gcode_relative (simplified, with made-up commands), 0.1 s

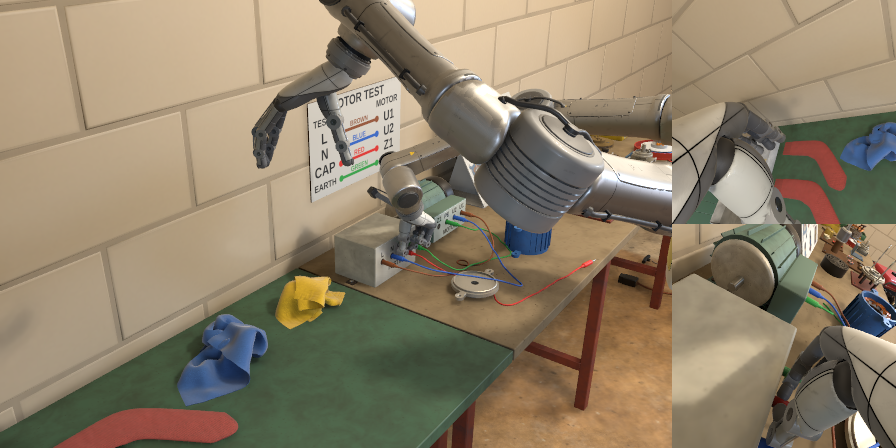R 725 -148 60, 16 6 -99, -20 -98 -10, 0, tips 17 36 122, 20 56 123, 7 49 68, -11 47 60. L 611 454 512, 0 0 -100, -89 -46 0, 104, tips 9 10 133, 25 -112 135, 6 -113 135, -11 -113 131. Camera 64 1250 833, 48 -77 -41, -85 -52 -2

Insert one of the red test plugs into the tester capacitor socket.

T1 G91 G1 X0.1 Y0.9 Z0.1
T1 M100 (thumb) -0.5 -5.1 1.5
T1 M100 (index) -1.0 4.9 2.5
T2 G91 G1 X-0.3 Y-0.3 Z0.1
